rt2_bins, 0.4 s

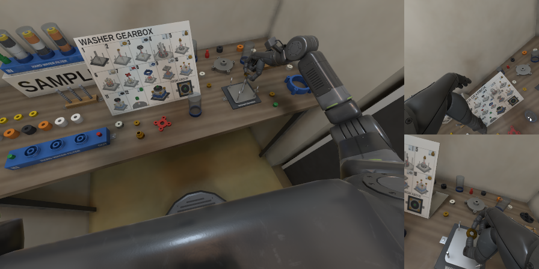R 568 -318 116, -1 42 -91, 100 2 0, 11, tips 18 28 106, 18 64 108, 6 44 67, -10 42 60, -21 40 54. L 568 23 529, 0 0 -100, -100 0 0, 96, tips 15 12 123, 21 -106 124, 4 -106 125, -13 -107 122, -28 -104 102. Base. Head -12 59. Camera 73 -17 564, 48 -11 -87, -21 -98 0

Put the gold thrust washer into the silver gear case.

0 129 128 115 128 128 128 255 128 129 128 128 128 128 128 128 127 128 129 127 128 128 127 127 128 128 128 128 128 0 128 128 128 128 128 128 128 128 128 128 128 128 128 128 128 128 128 128 128 128
